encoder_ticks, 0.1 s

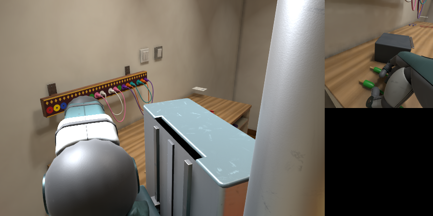R joints 94 90 58 -20 52, 44 -733 825, 44 -42 -79, -68 -73 1, 16, tips 17 25 106, 17 68 108, 6 43 74. Torso joints 820. Base. Camera 76 265 1506, -36 -86 -37, -92 39 0
3118,3077,2711,1822,2636,16,17,25,106,17,68,108,6,43,74,820,0,0,2048

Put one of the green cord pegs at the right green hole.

3120,3087,2700,1821,2635,16,17,24,107,17,69,108,6,43,74,820,0,0,2048
